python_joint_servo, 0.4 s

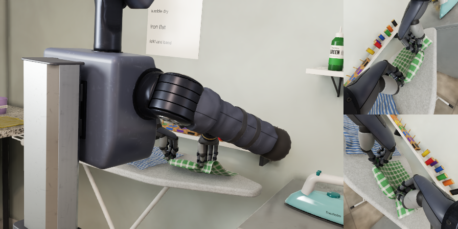R joints 66 23 -81 96 -134 61 -143, 547 30 940, 0 0 -100, 77 63 0, 0, tips 16 48 121, 24 58 126, 3 57 125, -12 52 121, -27 53 109. L joints 48 53 -67 120 33 -61 49, 507 160 941, 9 -3 -100, -94 33 -9, 0, tips 14 -47 121, 21 -58 126, 3 -57 124, -12 -53 122, -28 -55 109. Torso joints 760. Base. Camera -639 -814 1403, 75 63 -19, 66 -75 7
right.servo_j([1.146, 0.397, -1.410, 1.667, -2.331, 1.057, -2.500])
right.gripper.move(0.000)
right.move_thumb(0.016, 0.048, 0.121)
right.move_index(0.024, 0.058, 0.126)
right.move_middle(0.003, 0.057, 0.125)
right.move_ring(-0.012, 0.052, 0.121)
right.move_little(-0.027, 0.053, 0.109)
left.servo_j([0.839, 0.930, -1.163, 2.097, 0.576, -1.071, 0.859])
left.gripper.move(0.000)
left.move_thumb(0.014, -0.047, 0.121)
left.move_index(0.021, -0.058, 0.126)
left.move_middle(0.003, -0.057, 0.124)
left.move_ring(-0.012, -0.053, 0.122)
left.move_little(-0.028, -0.055, 0.109)
torso.move(0.760)
base.move(0.000, 0.000, 0.000)

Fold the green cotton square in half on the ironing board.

right.servo_j([1.196, 0.399, -1.388, 1.688, -2.277, 1.102, -2.507])
right.move_thumb(0.021, 0.078, 0.102)
right.move_index(0.019, 0.035, 0.115)
right.move_middle(0.004, 0.046, 0.120)
left.servo_j([0.936, 0.919, -1.134, 2.072, 0.741, -1.162, 0.782])
left.move_thumb(0.021, -0.079, 0.101)
left.move_index(0.020, -0.035, 0.115)
left.move_middle(0.004, -0.049, 0.120)
